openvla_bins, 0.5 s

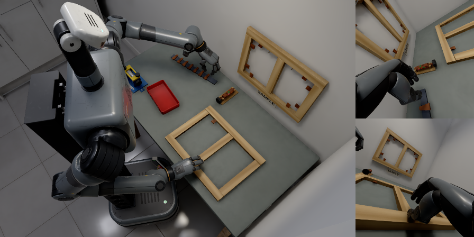R 83 203 1238, 59 2 81, 73 -42 -53, 24, tips 17 27 123, 25 67 124, 6 67 124, -13 40 67. L 164 -253 1400, 4 49 87, -90 -35 24, 25, tips 17 -26 124, 25 -68 125, 6 -67 125, -13 -41 67. Base. Camera 1226, -5 -49 -87

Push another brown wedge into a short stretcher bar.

128 128 128 128 128 128 95 128 128 128 128 128 128 128 128 128 128 128 128 125 126 194 128 148 164 66 128 128 128 128 128 128 128 128 128 128 128 128 128 128 128
